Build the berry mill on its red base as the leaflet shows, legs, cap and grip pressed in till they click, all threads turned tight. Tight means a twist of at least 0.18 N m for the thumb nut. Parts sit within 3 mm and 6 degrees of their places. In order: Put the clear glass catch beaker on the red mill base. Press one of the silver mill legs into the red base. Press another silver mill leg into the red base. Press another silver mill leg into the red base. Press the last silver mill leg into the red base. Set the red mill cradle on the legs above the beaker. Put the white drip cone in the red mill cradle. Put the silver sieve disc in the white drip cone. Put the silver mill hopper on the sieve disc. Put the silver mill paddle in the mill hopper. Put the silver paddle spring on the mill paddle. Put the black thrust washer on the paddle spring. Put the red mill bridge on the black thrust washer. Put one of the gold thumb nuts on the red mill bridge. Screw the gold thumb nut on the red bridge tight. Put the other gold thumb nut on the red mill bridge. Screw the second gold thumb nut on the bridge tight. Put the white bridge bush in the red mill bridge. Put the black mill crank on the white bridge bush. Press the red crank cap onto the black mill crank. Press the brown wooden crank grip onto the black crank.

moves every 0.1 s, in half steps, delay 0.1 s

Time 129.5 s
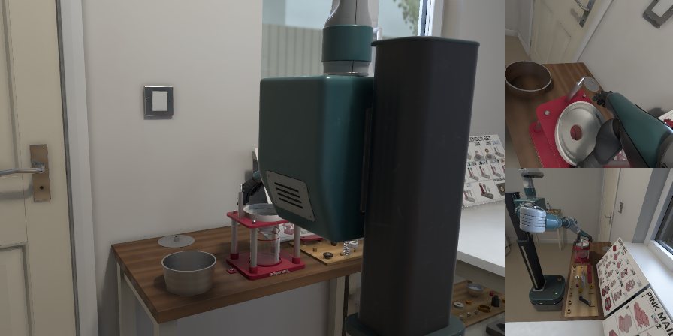C510 R510575516497600496414500552096t515474615i521619616m504619617r487621613l472614595e611500512

R499456496
R499462496
hold
R498498498
hold
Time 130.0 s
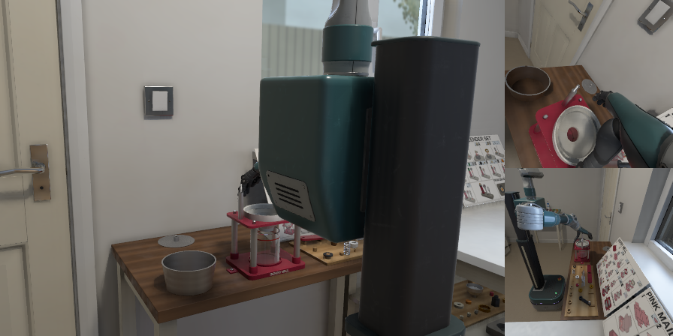C510 R510569516497600496414500552096t515474615i521619616m504619617r487621613l472614595e612498511

hold
Re498482498
Re489464498
Re485450496
Re483450495
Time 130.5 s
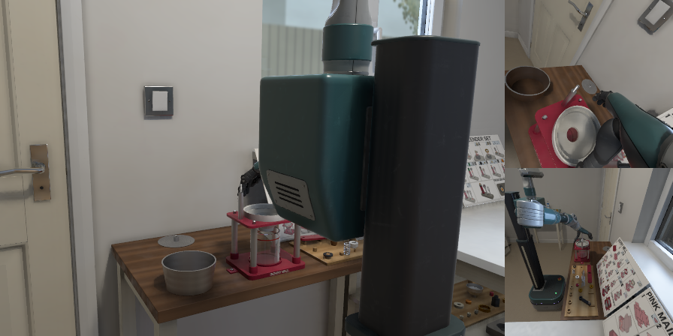C510 R510569516497600496414500552096t515474615i521619616m504619617r487621613l472614595e611494511

R497500496e477444494
Re472442492
Re470442491
hold
hold
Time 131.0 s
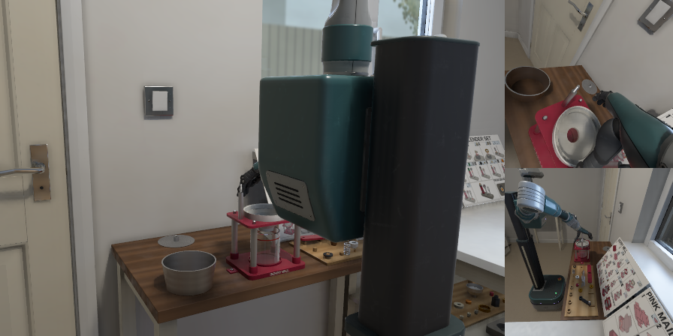C510 R510569516497600497414499552096t515474615i521619616m504619617r487621613l472614595e604480509

hold
hold
Rt500501502i501498502r500498501
Rt503505504i501494505m501496503r500481504l500494504
Rt502509506i502487508m502492506r501438493l502465512
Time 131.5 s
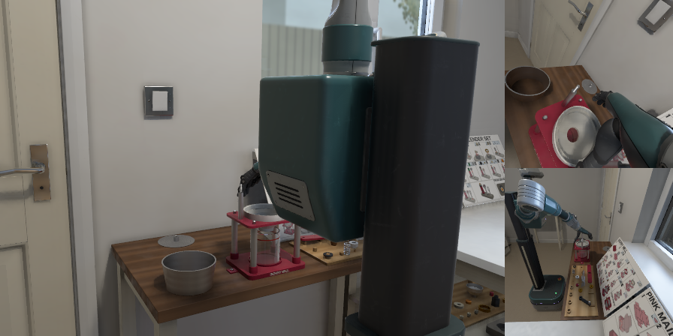C510 R510569516497600496415500552096t515475616i521619617m504619617r487619614l472614595e604479509

Rt500511506i502489506m502488507r502425467l506433495
Rt500509504i502492504m502490505r502444450l506433463
Rt498506502m501494503r501478463l503462455
Rr501496482l501491470
Rr501500495l501500492
